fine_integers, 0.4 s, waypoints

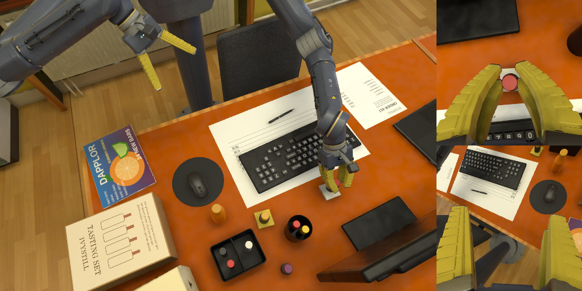R 449 -102 1179, 41 44 -80, 38 -88 -28, 110. L 841 292 866, 58 4 -81, 7 -100 0, 21. Camera 1003 -117 1754, -45 8 -89, 31 95 -7
44908,-10223,117893,-26287,-4280,-7025,11013,84109,29201,86581,-29674,-1015,-9612,2075

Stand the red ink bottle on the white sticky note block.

44913,-10215,117890,-26282,-4284,-7020,11014,84577,29271,84797,-29644,-1016,-9668,1213
